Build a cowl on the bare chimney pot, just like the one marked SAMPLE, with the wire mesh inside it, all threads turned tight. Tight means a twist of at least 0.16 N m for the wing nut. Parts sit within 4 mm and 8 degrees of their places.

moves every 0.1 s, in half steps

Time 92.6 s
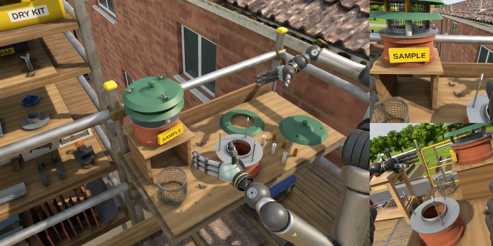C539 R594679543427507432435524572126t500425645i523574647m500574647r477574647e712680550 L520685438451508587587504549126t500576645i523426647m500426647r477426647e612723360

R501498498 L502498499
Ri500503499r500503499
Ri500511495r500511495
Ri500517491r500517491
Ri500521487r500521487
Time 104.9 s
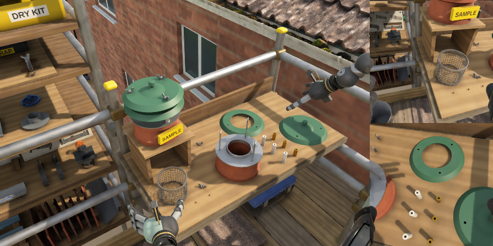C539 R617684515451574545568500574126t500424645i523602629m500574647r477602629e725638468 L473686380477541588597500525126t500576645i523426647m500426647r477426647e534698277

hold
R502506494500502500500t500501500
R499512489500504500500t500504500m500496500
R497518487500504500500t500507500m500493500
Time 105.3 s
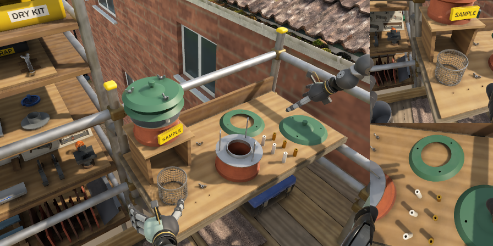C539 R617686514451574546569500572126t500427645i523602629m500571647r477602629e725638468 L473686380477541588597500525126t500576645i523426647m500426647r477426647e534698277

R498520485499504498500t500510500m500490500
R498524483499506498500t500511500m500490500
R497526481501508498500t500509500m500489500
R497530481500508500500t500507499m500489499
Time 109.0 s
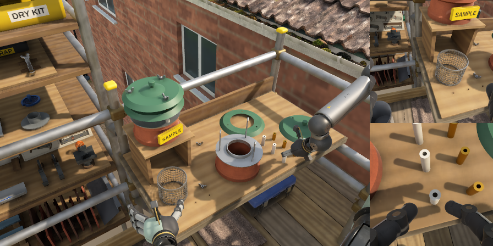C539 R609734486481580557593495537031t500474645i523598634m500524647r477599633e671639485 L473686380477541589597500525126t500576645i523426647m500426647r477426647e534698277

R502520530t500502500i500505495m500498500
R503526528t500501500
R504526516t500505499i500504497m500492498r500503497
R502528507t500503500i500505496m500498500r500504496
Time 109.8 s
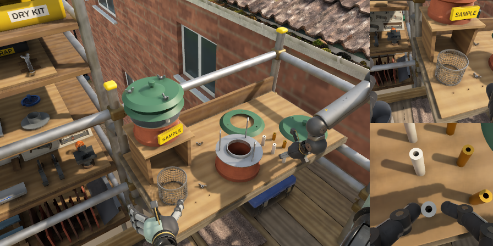C539 R609743492481580557593495537024t500478645i523601630m500520647r477601630e676644485 L473686380477541588597500525126t500576645i523426647m500426647r477426647e534698277

Rt500502500m500499500
Rt500506500m500495500
hold
Rt500506500m500495500
Rt500506500m500495500
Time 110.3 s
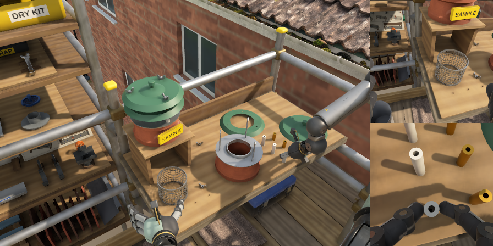C539 R609743492481580557593495537015t500483645i523601630m500516647r477601630e676644485 L473686380477541588597500525126t500576645i523426647m500426647r477426647e534698277

Rt500506500m500495500
Rt500503498m500495498
Rt500506497i500498501m500489495r500498501
Rt500510495i500495504m500483492r500495504
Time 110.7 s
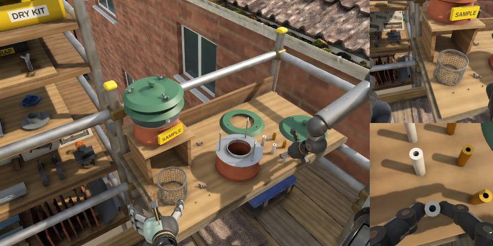C539 R609743492481580557593495537012t500485645i523601631m500514647r477601631e676644485 L473686380477541589597500525126t500576645i523426647m500426647r477426647e534698277

Ri500492506r500492506
Rt500511496i500494505m500484493r500494505
Ri500496503r500496503
hold
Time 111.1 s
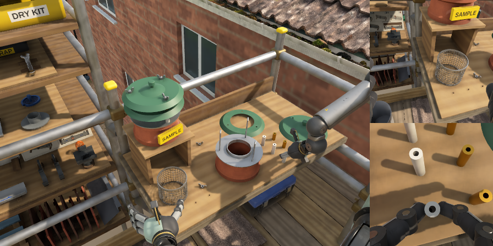C539 R609743492481580557593495537010t500485645i523591639m500514646r477591639e676644485 L473686380477541588597500525126t500576645i523426647m500426647r477426647e534698277

hold
R501476498
R497454497
R482442497500496500500
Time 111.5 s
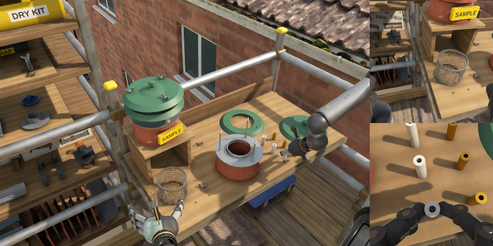C539 R608737491481580557592496538010t500486645i523590639m500514646r477590639e676642485 L473686380477541588597500525126t500576645i523426647m500426647r477426647e534698277

R466438495500494500500i500499501r500499501
R450428493500492500500
R438418492500490500500e452436494
R436416491500488500500e452418487
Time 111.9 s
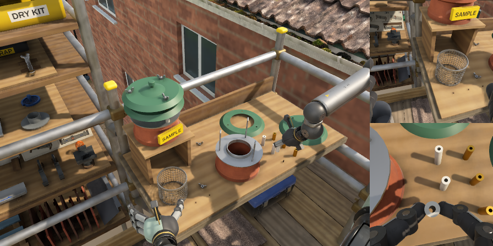C539 R597721490477580555590496544010t500486645i523589640m500514646r477589640e670632485 L473686380477541588597500525126t500576645i523426647m500426647r477426647e534698277

R438416492500488500500e454410479
R437416489500488500500e460426479
R432416490500488500500e466446481
R430424492500488500500e461446475
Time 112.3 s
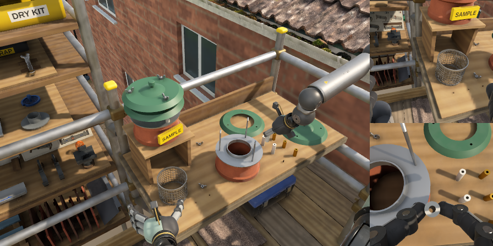C539 R582704488472580553585495552010t500486645i523589640m500514646r477589640e662616481 L473686380477541588597500525126t500576645i523426647m500426647r477426647e534698277

R426428491500488500500e456442470
R420434489500488500500e454454471
R414440488500488500500
R408452488499488502500
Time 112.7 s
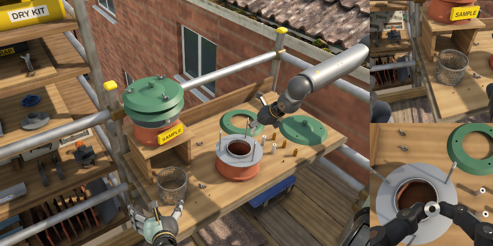C539 R564690486468580551581495559010t500486645i523589640m500514646r477589640e651606474 L473686380477541588597500525126t500576645i523426647m500426647r477426647e534698277

R406464489499488502500
R402474488499490502500
R406480488500490500500
R422484490500490500500
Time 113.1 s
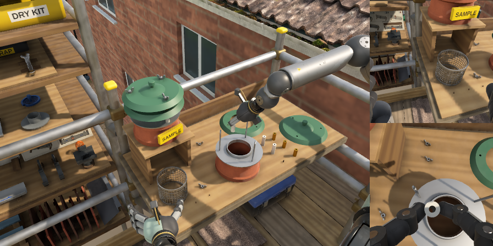C539 R542685484465581547576495565010t500486645i523589640m500514646r477589640e637605469 L473686380477541588597500525126t500576645i523426647m500426647r477426647e534698277

R442488493501492502500
R474494495
R496496499
R504496501
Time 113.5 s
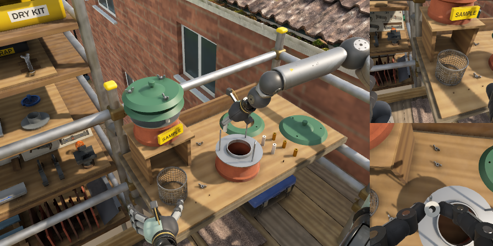C539 R536684483463580547574495567010t500486645i523589640m500514646r477589640e632606466 L473686380477541588597500525126t500576645i523426647m500426647r477426647e534698277

hold
hold
R499500504
R496502507501500498500
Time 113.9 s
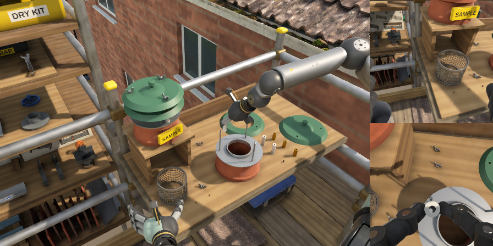C539 R536684483463580547574495567010t500486645i523589640m500514646r477589640e632606466 L473686380477541589597500525126t500576645i523426647m500426647r477426647e534698277

R496502507
R496500507501500498500
R496500507501500498500
R496500507501500498500
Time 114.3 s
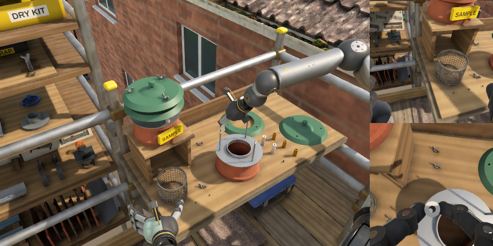C539 R534685485464581547574494567010t500486645i523589640m500514646r477589640e630607465 L473686380477541589597500525126t500576645i523426647m500426647r477426647e534698277

R496500509
R496502509501500498500
R498504508
R498506506
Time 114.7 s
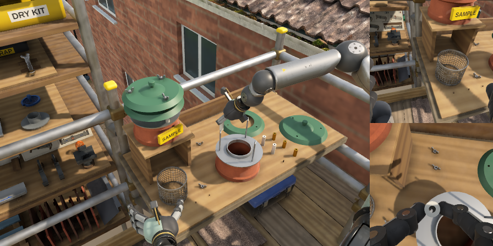C539 R533686487465581547574493567010t500486645i523589640m500514646r477589640e628607464 L473686380477541588597500525126t500576645i523426647m500426647r477426647e534698277

R497506503502500499500
R499508504
R502508501500500500500
R504510499
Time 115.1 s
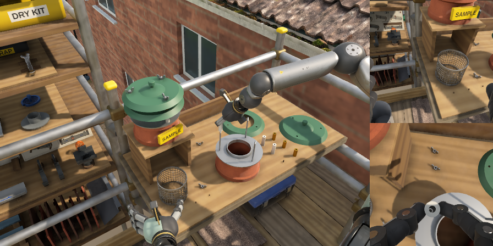C539 R532688487466581548574491567010t500486645i523589640m500514646r477589640e627609464 L473686380477541589597500525126t500576645i523426647m500426647r477426647e534698277

R504508499
hold
hold
hold
R504520501
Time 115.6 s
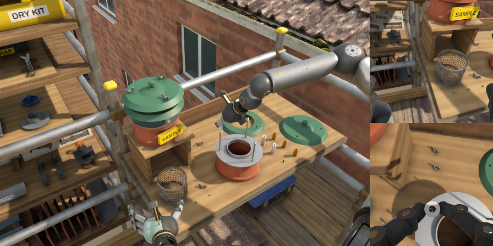C539 R532689487466581548574492567010t500486645i523589640m500514646r477589640e626609464 L473686380477541589597500525126t500576645i523426647m500426647r477426647e534698277

R504544501
R504558501
R502558501
R502556499
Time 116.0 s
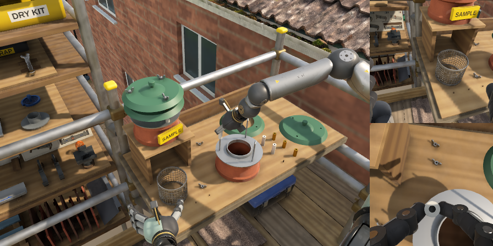C539 R532698488466581548574492567010t500485645i523589640m500514646r477589640e625615466 L473686380477541588597500525126t500576645i523426647m500426647r477426647e534698277

R504556499e485528500
R504558499
R504556499
R504548499
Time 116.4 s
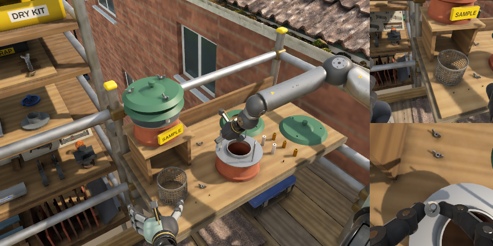C539 R532713487466581548574492567010t500485645i523589640m500514646r477589640e622622466 L473686380477541589597500525126t500576645i523426647m500426647r477426647e534698277

R504532501
R504516501
hold
hold
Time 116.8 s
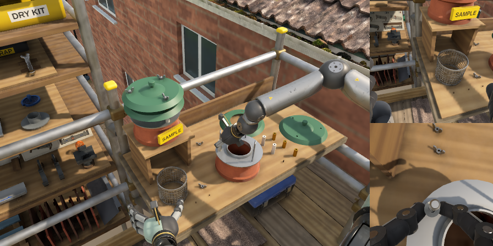C539 R532717487466581548574492567010t500485645i523589640m500514646r477589640e622624466 L473686380477541589597500525126t500576645i523426647m500426647r477426647e534698277

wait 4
R506500502
hold
hold
Rt500505498m500492497
Rt500501500m500500501
Rt500499500m500501500
hold
Rt500499499m500501499
Rm500501500
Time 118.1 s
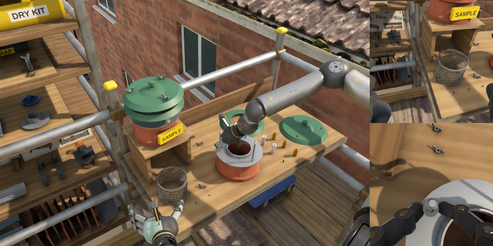C539 R532717488466581548574492567014t500483645i523589640m500515646r477589640e622624467 L473686380477541589597500525126t500576645i523426647m500426647r477426647e534698277

Rt500495499i500501499m500505500r500501499
R502498501t500493500i500507495m500506500r500507495
Rt500493500i500508494m500505500r500508494
Rt500497500i500508493r500508493
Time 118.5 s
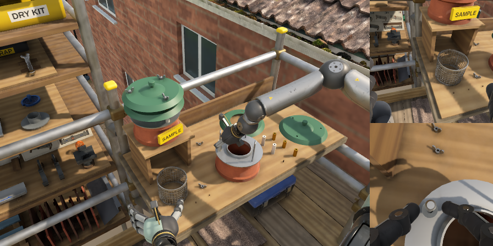C539 R532718488466581548574492567026t500476645i523595636m500520646r477595636e622624467 L473686380477541589597500525126t500576645i523426647m500426647r477426647e534698277

Ri500505496r500505496
Ri500505496r500505496
hold
Ri500504496r500504496
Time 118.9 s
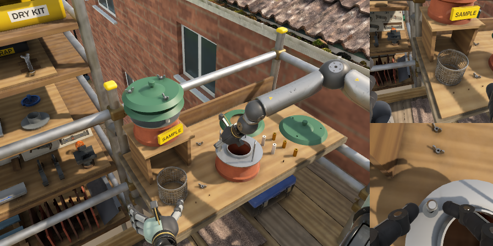C539 R532718488466581548574492567027t500476645i523599632m500521646r477599632e622624466 L473686380477541589597500525126t500576645i523426647m500426647r477426647e534698277

Ri500504496r500504496
hold
R505494497
R517476484
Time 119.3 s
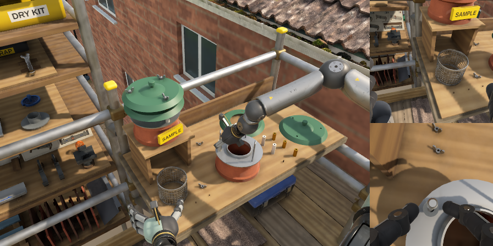C539 R533717487466581548574492567027t500476645i523598633m500521646r477598633e622624466 L473686380477541588597500525126t500576645i523426647m500426647r477426647e534698277

R530454473500502500500t500498500m500503500
R536432481499506502500
R542424497499510502500
R566442515500512500500
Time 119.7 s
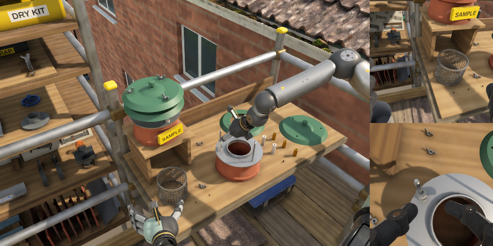C539 R541703484467580550577493563031t500475645i523598633m500524646r477598633e628616468 L473686380477541589597500525126t500576645i523426647m500426647r477426647e534698277

R590468528500514500500
R603488533499514502500
R607500534499512502500e577490531
R605512532500512500500
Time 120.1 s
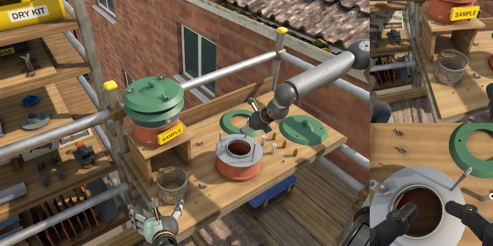C539 R563701492471580553583493555031t500474645i523598633m500524646r477598633e644612475 L473686380477541589597500525126t500576645i523426647m500426647r477426647e534698277

R602524529500512500500
R596540528499512502500
R592552528499512502500
R584564526500514500500
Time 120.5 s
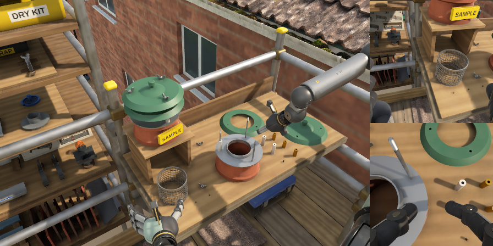C539 R583711498475580555588494547031t500474645i523598633m500524646r477598633e660616480 L473686380477541589597500525126t500576645i523426647m500426647r477426647e534698277

R581574523500514500500
R573578519501512502500e549560519
R567576520501510502500e549568517
R557564517500508500500e548568513
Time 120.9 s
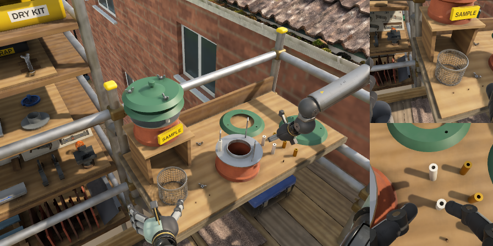C539 R598727502480580557592495540031t500474645i523598633m500524646r477598633e670628484 L473686380477541589597500525126t500576645i523426647m500426647r477426647e534698277

R542546513500508500500e533550507
R523524506
R508506500
hold
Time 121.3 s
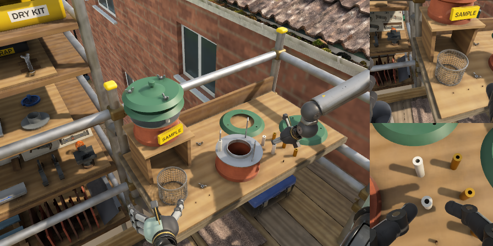C539 R602732503481580557593495537031t500474645i523598633m500524646r477598633e675634485 L473686380477541588597500525126t500576645i523426647m500426647r477426647e534698277

hold
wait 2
R500498500
R499498498
hold
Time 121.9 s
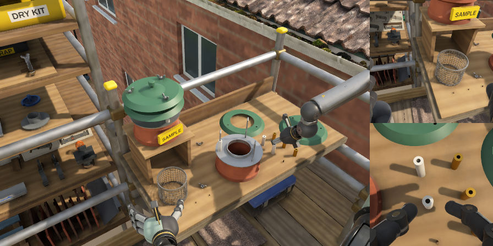C539 R602732503481580557593495537031t500474645i523598633m500524646r477598633e675634485 L473686380477541588597500525126t500576645i523426647m500426647r477426647e534698277

hold
hold
R497516510
R492534516t500501500m500499500
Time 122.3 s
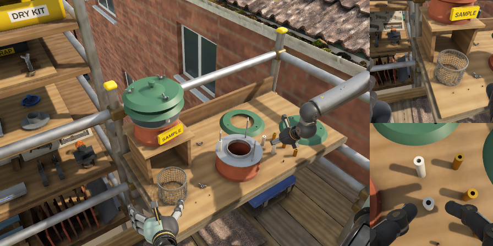C539 R601735504481580557593495537031t500474645i523598633m500524646r477598633e674635485 L473686380477541589597500525126t500576645i523426647m500426647r477426647e534698277

R494538515
R497532510t500504499i500503497m500494498r500503497
R499528504t500501500i500504496m500499500r500504496
R500526500
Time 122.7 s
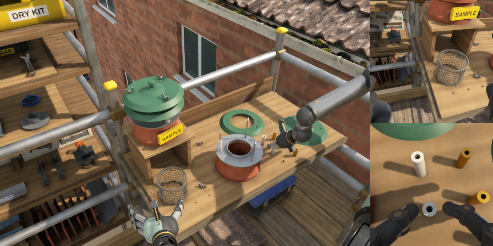C539 R600742506481580557593495537027t500476644i523598633m500521646r477598633e672639485 L473686380477541588597500525126t500576645i523426647m500426647r477426647e534698277

R502516501t500504499i500504497m500495499r500504497
Rt500500501i500505496m500500501r500505496
Rt500501500m500498500
Rt500504499i500500499m500494498r500500499
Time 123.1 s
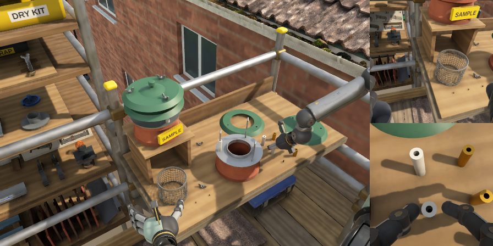C539 R600743507481580557593495537024t500477645i523601630m500520646r477601630e672641485 L473686380477541588597500525126t500576645i523426647m500426647r477426647e534698277

Rt500502500i500501499m500498500r500501499
Rt500504501m500497501
Rt500503501
Rt500504501i500503497m500497501r500503497
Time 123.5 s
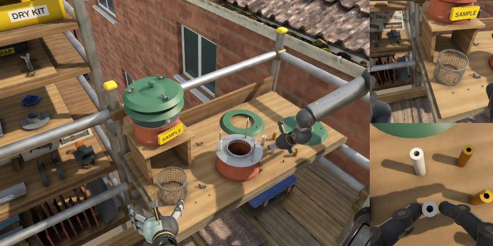C539 R600743507481580557593495537017t500481645i523600631m500516647r477600631e672641485 L473686380477541588597500525126t500576645i523426647m500426647r477426647e534698277

Rt500505500m500495500
Rt500506500m500495500
Rt500502499m500498499
Rt500505498i500502498m500492497r500502498
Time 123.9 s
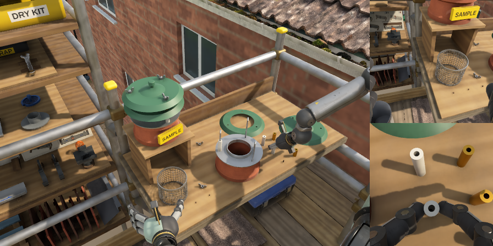C539 R600743506481580557593495537013t500484646i523599632m500515647r477599632e672641485 L473686380477541589597500525126t500576645i523426647m500426647r477426647e534698277

Rt500508496i500499501m500486493r500499501
Rt500510495i500495504m500483492r500495504
Rt500510496i500494505m500484493r500494505
Rt500510496i500494505r500494505
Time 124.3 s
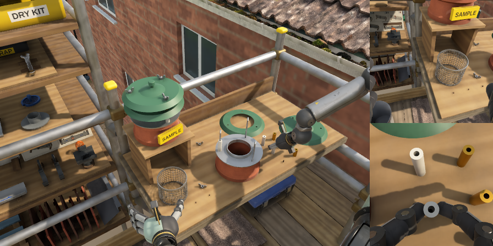C539 R600743507481580557593495537010t500485644i523594636m500513646r477594636e672641485 L473686380477541588597500525126t500576645i523426647m500426647r477426647e534698277

Ri500495504m500484493r500495504
Ri500496503r500496503
R502494499
R501476498
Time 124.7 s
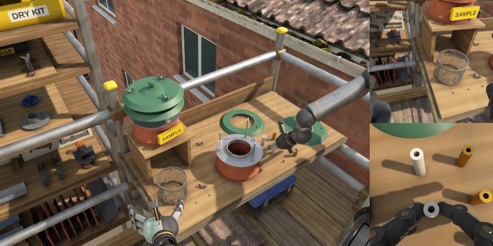C539 R600743506481580557593495537010t500485644i523590639m500513646r477590639e672641485 L473686380477541588597500525126t500576645i523426647m500426647r477426647e534698277

R498454499
R486438498500496500500
R474430495500494500500
R460418494500494500500
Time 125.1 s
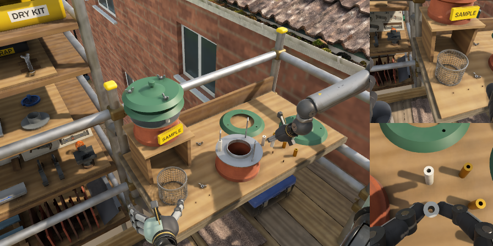C539 R596729506479580557592495540010t500485644i523590640m500513646r477590640e673635485 L473686380477541589597500525126t500576645i523426647m500426647r477426647e534698277

R454408494500492500500e475448493
R452402494500492500500
R452400494500492500500
R452402494500492500500
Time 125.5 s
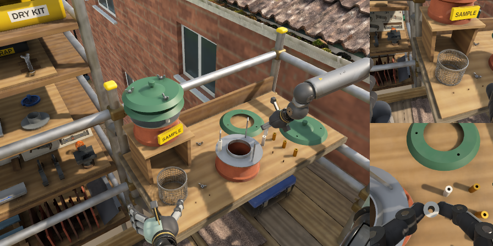C539 R585708505476580555589495546010t500485644i523590640m500513646r477590640e668624483 L473686380477541588597500525126t500576645i523426647m500426647r477426647e534698277

R450404493500490500500
R446404492500490500500e470448482
R444412491500492500500e464434474
R446428492500494500500e461446475
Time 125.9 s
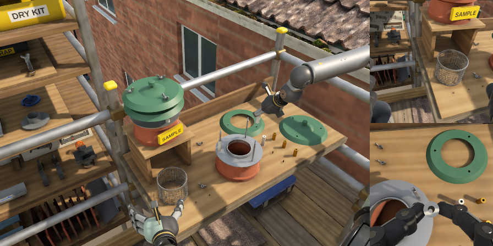C539 R573689503473580554586495551010t500485644i523590640m500513646r477590640e662612479 L473686380477541588597500525126t500576645i523426647m500426647r477426647e534698277

R454450494500494500500e465470483
R474474497
hold
hold
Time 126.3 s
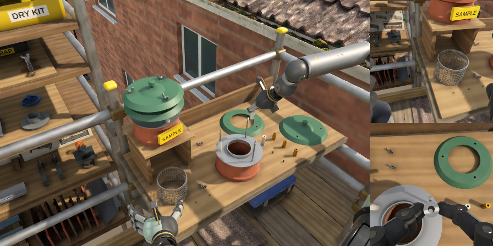C539 R568684502472580553585495553010t500485644i523590640m500513646r477590640e658608477 L473686380477541588597500525126t500576645i523426647m500426647r477426647e534698277

hold
hold
hold
R499500502
R498502506
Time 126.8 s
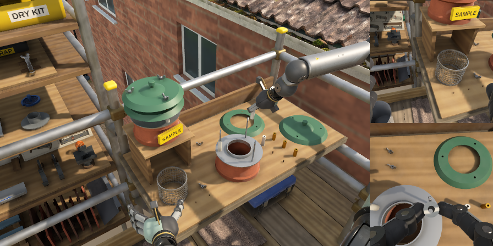C539 R567684503472580553585495553010t500485644i523590640m500513646r477590640e658608477 L473686380477541589597500525126t500576645i523426647m500426647r477426647e534698277

R498502508
R497500510
R497500510
R497502510
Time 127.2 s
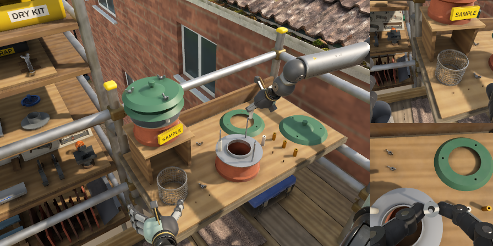C539 R566685505472580553585495553010t500485644i523590640m500513646r477590640e657609477 L473686380477541588597500525126t500576645i523426647m500426647r477426647e534698277

R496502509
R496502507501500498500
R498502506
R498504506
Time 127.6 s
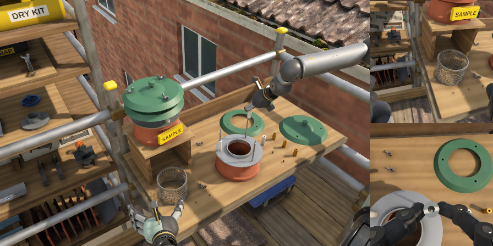C539 R565686506472580553585494553010t500485644i523590640m500513646r477590640e655609477 L473686380477541588597500525126t500576645i523426647m500426647r477426647e534698277

R498506506
R498508506
R501510502
R504510501
